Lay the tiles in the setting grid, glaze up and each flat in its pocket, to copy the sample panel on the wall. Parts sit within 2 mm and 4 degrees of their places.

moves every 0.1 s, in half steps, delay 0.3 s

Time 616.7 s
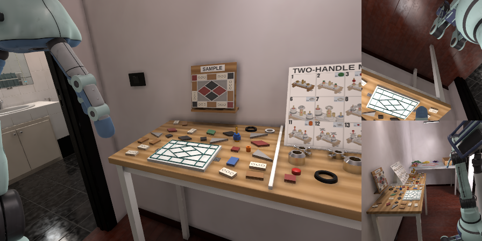C517 R458514312499600500412499548142t500418647i571541647m429541647e392482358

hold
R500496500
R499488498e497488497
R498478494e495474494
R495468491502500499500e492462491
R494456490e492456488
R491446487502500499500e495452485
R494446487e497452484
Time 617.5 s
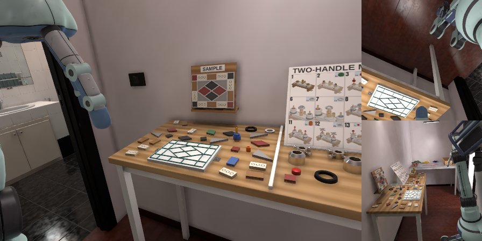C517 R458510311499600500412499548142t500418647i571541647m429541647e392479357

R495448488502500499500e495454485
R495452491504500499500e495454488
R495458494e494456490
R496458493e495456491
R498460494e493456492
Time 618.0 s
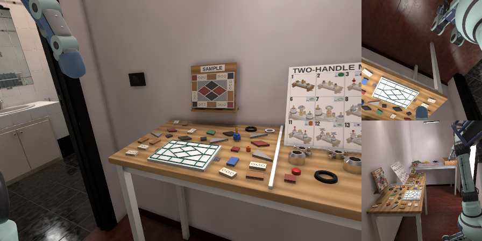C517 R456496308500600502412499548142t500418647i571541647m429541647e391467354

R497460497502500499500e495458494
R497458497e496460495
R497460497502500499500e496460495
R500460497e496458495
R499460498502500499500e497458497
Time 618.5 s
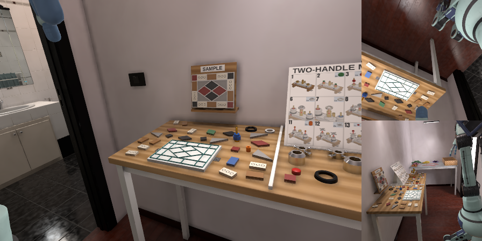C517 R455485307501600504412499548142t500418647i571541647m429541647e389455351

R500462500e497460497
R500462500502500499500e499460498
R500460500e500460497
R500458500502500499500e500460497
R500460500e500460497
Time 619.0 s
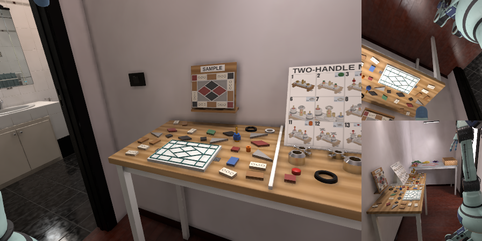C517 R455474306502600505412499548142t500418647i571541647m429541647e389444350

R500460500504500499500e500458497
R501460502e499456498
R501464502502500499500e496454501
R501476502502500499500e494462502
R500486500e497478500
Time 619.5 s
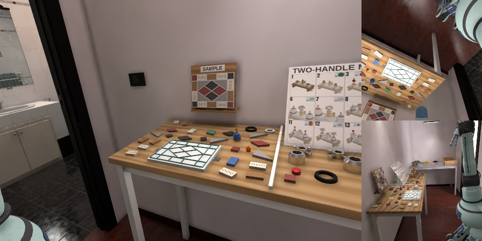C517 R455463306503600508412499548142t500418647i571541647m429541647e388433349

hold
hold
R517514517500490500500t500505500i495497500m505497500
R539532543499480498500t500512500i490494500m510494500
R554544559497474497500i490494500m510494500
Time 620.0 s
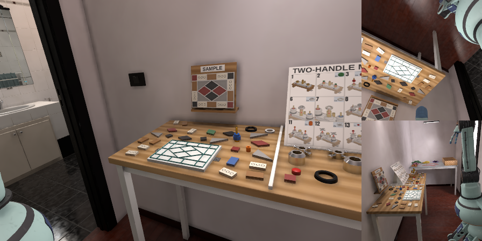C517 R455458306504600508412499548142t500418647i571541647m429541647e388425350

R557552570497470497500t500509499i491495499m509495499
R557558575500468497500t500506500i491495500m509495500
R551560578500468497500t500506500i490495500m510495500
R544560581499468496500t500506500i490494500m510494500
R540562587499468496500t500507500i490494500m510494500
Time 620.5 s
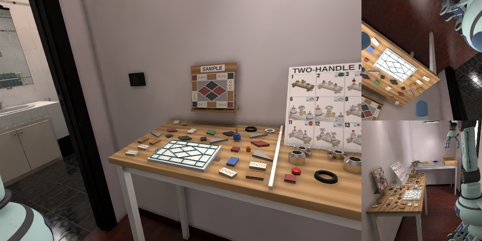C517 R467469320503600507404500528119t500432647i558533647m442533647e387425349

R535562586500468497500t500508500i490494500m510494500
R530564587500468497500t500508500i490494500m510494500
R524564590499468496500t500508500i490494500m510494500
R520564591500468497500t500508500i490494500m510494500
R516564592500466497500t500509500i491495500m509495500
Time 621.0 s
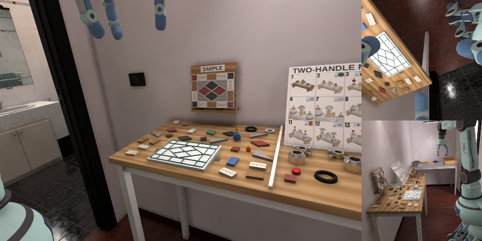C517 R478486342502600506400502498089t500442647i543525647m457525647e390425348

R514564590500466497500t500511500i495497500m505497500
R511564593500468497500t500512500i496498500m504498500
R510564592500468497500t500508500i499499500m501499500
R509562590500468497500t500506499i489494497m511494497
R507564594499468498500t500504500i499500500m501500500
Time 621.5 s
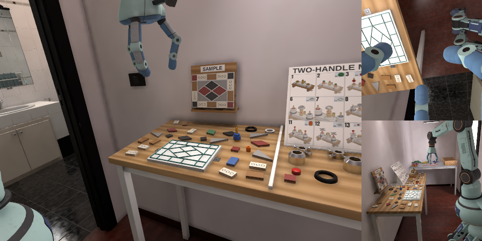C517 R483504366502600505406503467061t500457647i531518647m469518647e397426349

R504562594499468498500t500509498i491495497m509495497
R503560595502466499500t500502500i504502501m496503501
R498558596502466499500i504502501m496502501
R496556596502468499500t500497501
R493554599500468500500
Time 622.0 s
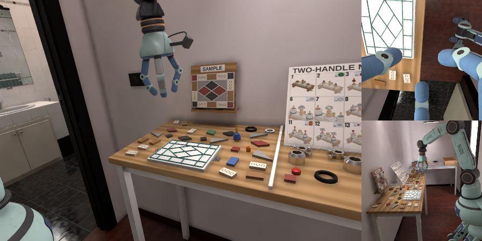C517 R485521391502600503420503440042t500468646i524514645m476514645e408429355

R493552599499468498500
R490552601500466497500
R487550598502468499500
R484548598500468500500
R481550601500468500500
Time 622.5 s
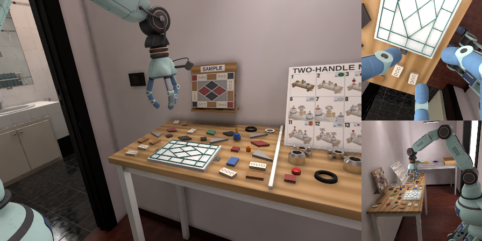C517 R483535418501600502442502419052t500466646i529517647m471517647e418436368

R481552601500468500500
R483554597500466500500
R485560592500466500500
R485566587502468499500
R486574576502468499500
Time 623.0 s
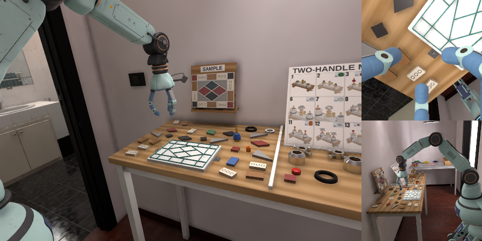C517 R479549444501600500469501405052t500466646i529517647m471517647e425448384

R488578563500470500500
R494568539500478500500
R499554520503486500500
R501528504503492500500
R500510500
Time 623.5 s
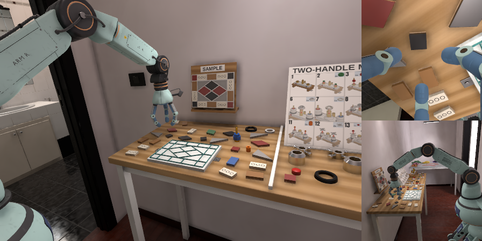C517 R475568465500600499498499400052t500466646i529517647m471517647e429466400

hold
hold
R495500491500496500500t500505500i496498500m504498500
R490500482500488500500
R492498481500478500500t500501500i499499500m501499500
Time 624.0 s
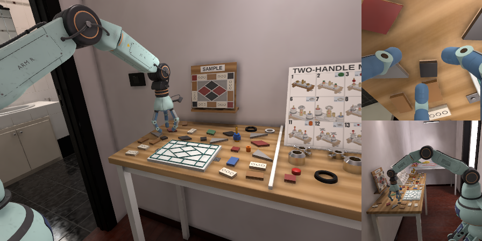C517 R475573466500600500503500400052t500466646i529517647m471517647e430471403

R493498485500470500500t500507498i490494497m510494497
R494500487500466500500t500501500i498499500m502499500
R492502488499464498500t500507498i491495497m509495497
R492500488499464498500t500498501i503502501m497502501
R492500488500464500500
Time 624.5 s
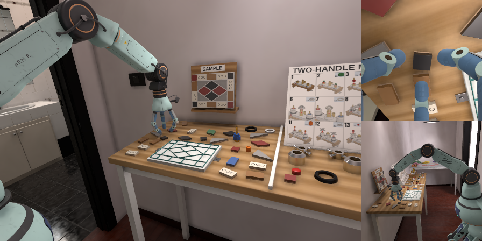C517 R473573462500600500522500402038t500472646i523513646m477513646e429467401

R494500487500464500500
R494500487500466500500
R496500493500466500500
R499502496500466500500
R503502503500464500500
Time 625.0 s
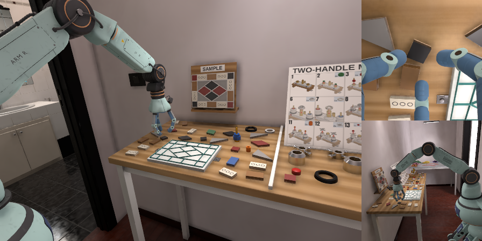C517 R471573459500600500553500415040t500472646i524514646m476514646e428464400

R506502510500466500500
R509502513500472500500
R509502513500478500500
R505500509500488500500
hold
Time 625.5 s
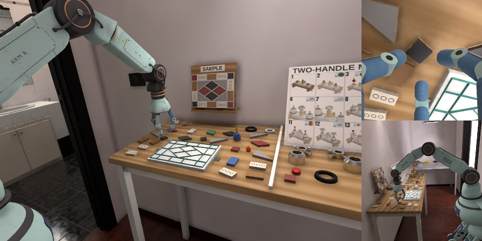C517 R471574459500600500577500437041t500471646i525514646m475514646e428465400

hold
hold
R500508500500498500500
R501518502
R501524502
R501528502
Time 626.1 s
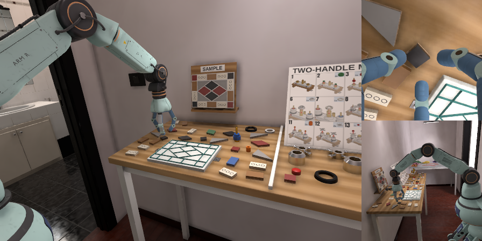C517 R472574461500600500582500443041t500471646i525514646m475514646e429466401

R500524500
R500514500
R499506498
hold
hold
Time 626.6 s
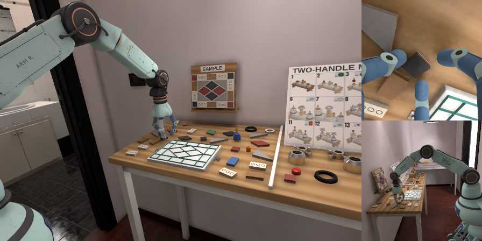C517 R472580461500600500583500444041t500471646i525514646m475514646e430470402

hold
R503502500499500498500
hold
R501504502
R500504500
R500504500
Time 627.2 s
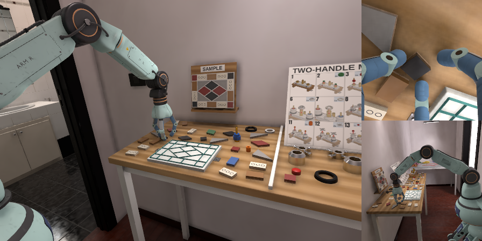C517 R473581461500600500582500443041t500471646i525514646m475514646e430470403

R500504500
hold
R500504500
R500506500
R500500500
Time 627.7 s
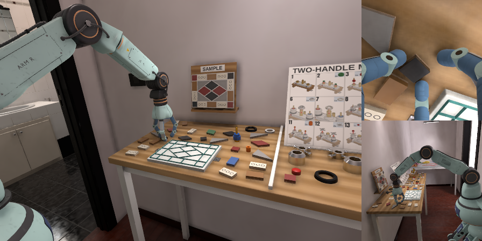C517 R473582461501600500583499444041t500471646i525514646m476514646e430471403

Rm499500501
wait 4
R500500500t500505500i496498500m504498500
R499498498501500502500
Rt500505500i496498500m505497500
Rt500505500i496498500m505497500
Rt500505500i496498500
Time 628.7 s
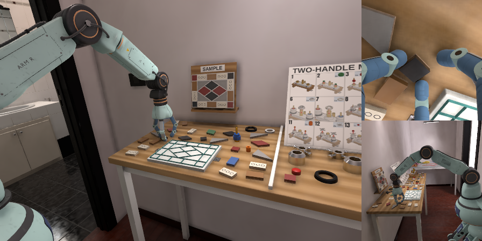C517 R473581461500600500583499444037t500474647i523513646m477514647e430471403

Rt500499500i496498500m500500499
Ri496497500
Ri496497500
Ri496497500m500499500
Ri496498500
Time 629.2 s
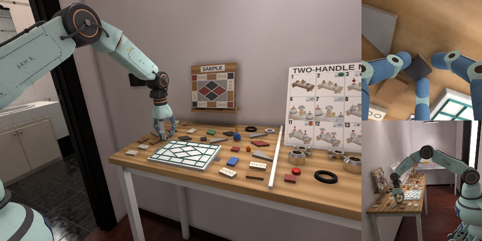C517 R472581461500600500583500444029t500477647i517510646m480513647e430470403

Ri496498500m499500500
Ri496498500
Ri496498500
Ri495497500
Ri495497500
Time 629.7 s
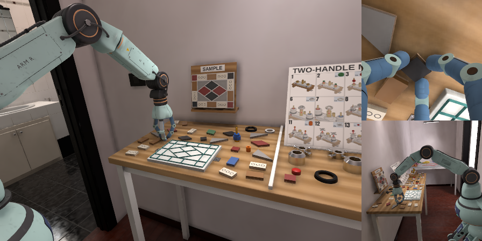C517 R473581461500600500583500444026t500475647i512507647m479513647e430470403

Ri495497500
Rt500502499i498499498m502499499
Rt500505500i497498500m504498500
Rt500505500i498499500
Rt500501500i499499500m501499500
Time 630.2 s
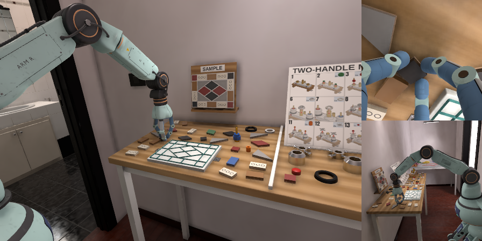C517 R473581461500600500583500444022t500476647i506503647m478513646e430470403

Rt500504497i494496495m505496497
Rt500507496i489494492m510493495
Rt500509496i489494492m511493494
Ri491495494
R500496500t500507497i494496496m508495496
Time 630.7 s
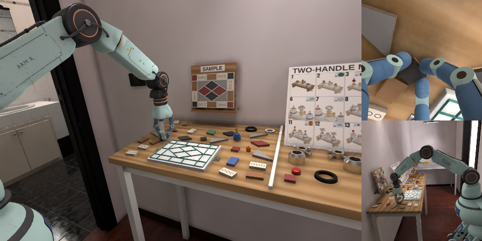C517 R473581461500600500583500444017t500478646i504502646m480512646e430470403

R500478500
R500454500
R499430498m508494497
R498416494t500505498i495497497m506495497
R488416476
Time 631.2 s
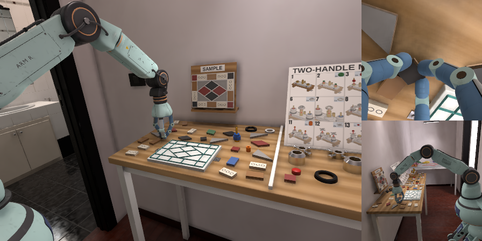C517 R473578461500600500583500444016t500478646i503502645m481512645e430469402

R475434456t500506497m507494496
R466462439t500507497i494496496m508494496
R464488433t500508497i493496495m509493496
R469506445t500509497i492495495
R479514463
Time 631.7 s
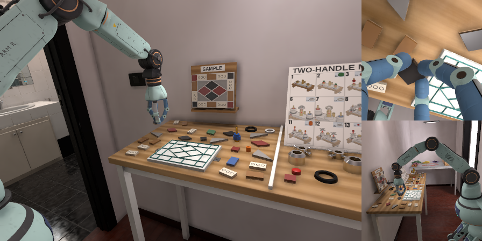C517 R469559454500600501583500444016t500478646i503502645m481511645e424456394

R490512482m510493495
hold
hold
hold
B501498500
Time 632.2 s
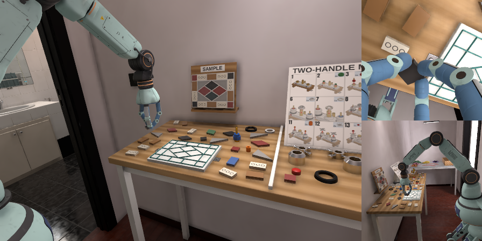C517 R463560443500600500583500444015t500478646i502502645m481511646e420447387

B505494500
B511488500
B518481499
B523475499
B526471499
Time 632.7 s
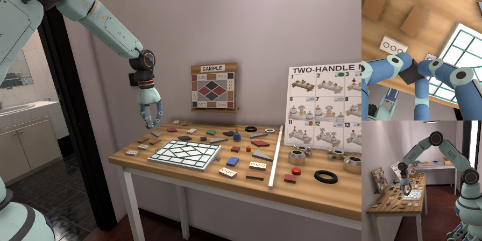C517 R465560444500600500583500444015t500478646i502502645m481511645e421448387

B529467499
B530466499
B531465499
B530467499
B527470500
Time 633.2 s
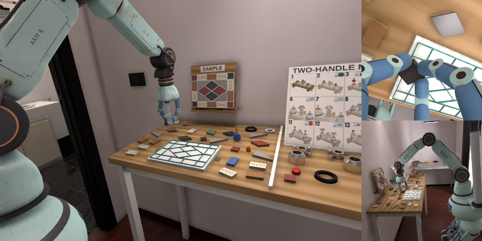C517 R485560448500600500582500443015t500478646i502502645m481511645e439448391

Ri494496495m509492495 B524473500
B520477499
B515483499
B509490500
hold
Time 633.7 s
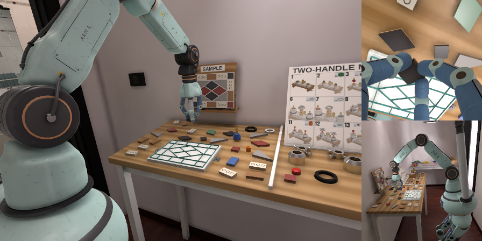C517 R507560453500600500582500443015t500478646i502502645m481511645e462448397

R496498498
hold
hold
Rt500509496i494496497
hold
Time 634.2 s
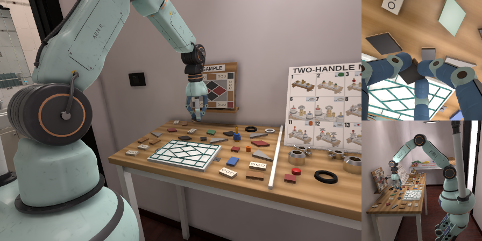C517 R512560454500600500582500443015t500478646i503502644m481511645e469448398

hold
R507500481500508500500
R516500460500518500500
R521500451500528500500
R518498450500534500500
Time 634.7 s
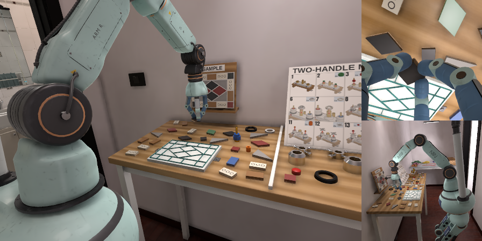C517 R512560454500600500582500442015t500478646i503502645m481511645e468448398

R518500450500536500500
R521500451500534500500
R519500449500534500500
R519500449497536500500
R519500452497536500500
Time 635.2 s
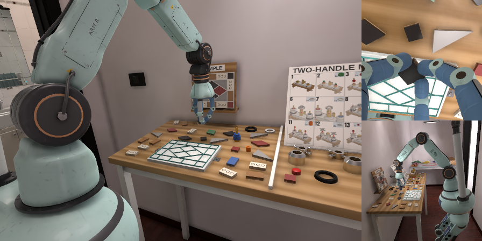C517 R517560440500600501562500422015t500478646i503502645m481511645e469444392

R518502450500536500500
R519510452500534500500
R518520453500534500500
R514532464500534500500
R509540474497534500500
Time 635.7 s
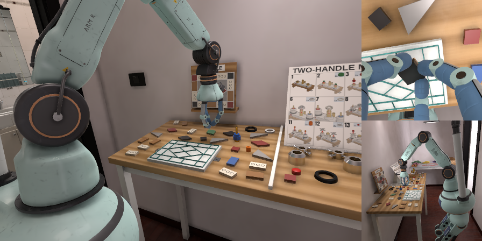C517 R522561427500600500533500405015t500478646i503502645m481511645e471441386

R507544484499530498500
R502540493500524500500
R500524497500514500500
R500508500
Ri495496497m510491495
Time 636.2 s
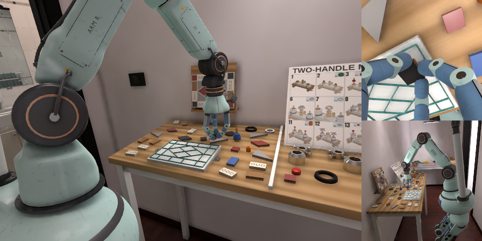C517 R525570419500600500503500400015t500478646i503502645m481511645e475444386

hold
R501502502500498500500
R500510503500496500500
R500518503500494500500
R498518501500494500500
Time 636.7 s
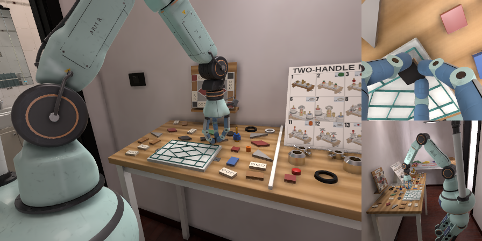C517 R525572419500600500499500400015t500478646i503502645m481511645e477445387

R500512500
R500512500
R500514500
hold
hold
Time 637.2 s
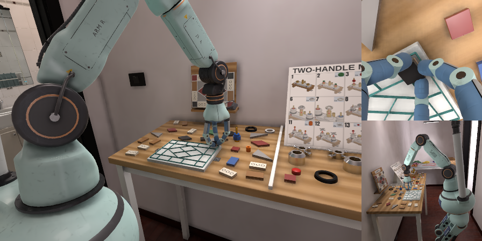C517 R525576419500600500503500400015t500478646i503502645m481511645e479447388

hold
R500500500
Rt500507497i497497497m507493496
Rt500502499i499499499m503498499
Rt500499500i501501500m499501500
Rt500497500i503502500m497502500
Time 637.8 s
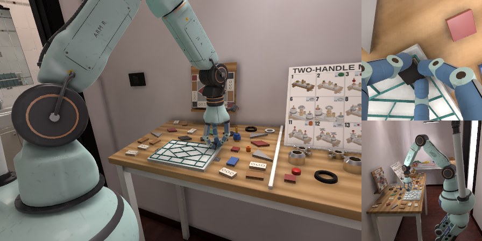C517 R525578419500600500503500400015t500478646i503502645m481511645e479448389

Rt500495500i504503500m496502500
Rt500492500i517510501m493504500
Rt500496500i518510501m496502500
Rt500501500m500500501
hold
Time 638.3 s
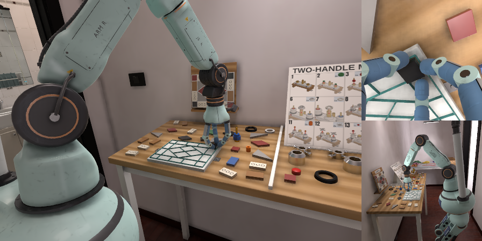C517 R525578419500600500503500400024t500474646i506504645m477513646e479448389

Ri503502501
hold
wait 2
R498480513t500491501i508504500m493504500
R494460529
R489462557
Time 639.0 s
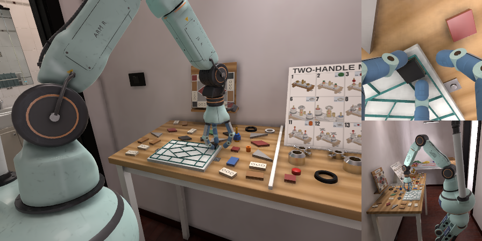C517 R525578419500600500503500400038t500473646i523514647m476514647e479448389

R487478583501500502500t500497500
R500492598
R518498595
R550500576
R578502557
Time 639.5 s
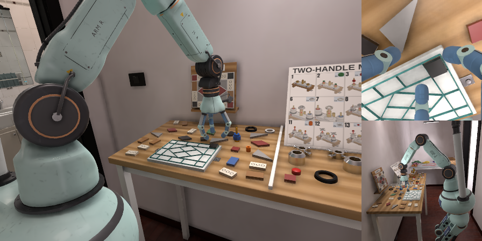C517 R523571431500600500503500400055t500465647i531518647m470518647e476447391

R589510537502498499500
R586518526
R560528514
R533534508
R514522504
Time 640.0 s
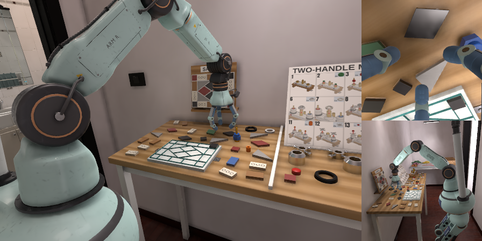C517 R538571450500600500503500400056t500464647i531518647m469518647e484461401

hold
hold
hold
R500506500
R498512501
